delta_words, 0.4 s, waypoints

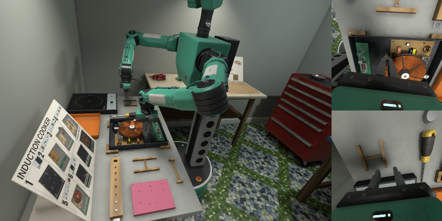R -217 585 1131, 0 100 0, 25 0 -97, 38. L -39 583 761, 0 100 0, -99 0 -12, 8. Base. Camera 661, 6 50 86, 99 -12 0

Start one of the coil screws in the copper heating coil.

R right 0 L down 7 close 8 B500500500
